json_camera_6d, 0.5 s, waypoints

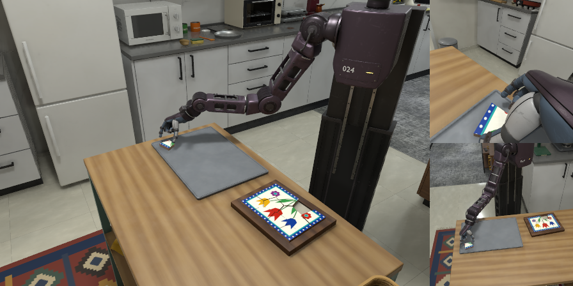R -192 -22 1308, -30 95 9, -78 -30 55, 42, tips 13 2 105, 12 76 106, 6 37 62, -8 34 55, -18 33 50. Base. Camera 683, -2 -87 -50
{"arm": {"position": [-0.192, -0.022, 1.308], "rotation": [-0.548, -0.093, -0.831, -0.779, -0.305, 0.548], "gripper": 0.042, "thumb": [0.013, 0.002, 0.105], "index": [0.012, 0.076, 0.106], "middle": [0.006, 0.037, 0.062], "ring": [-0.008, 0.034, 0.055], "little": [-0.018, 0.033, 0.050]}, "base": [0.000, 0.000, 0.000]}

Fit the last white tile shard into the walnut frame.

{"arm": {"position": [-0.192, 0.001, 1.322], "rotation": [-0.558, -0.089, -0.825, -0.773, -0.306, 0.556], "gripper": 0.038, "thumb": [0.013, 0.007, 0.105], "index": [0.012, 0.072, 0.106], "middle": [0.006, 0.037, 0.062], "ring": [-0.008, 0.034, 0.055], "little": [-0.017, 0.033, 0.049]}, "base": [0.000, 0.000, 0.000]}
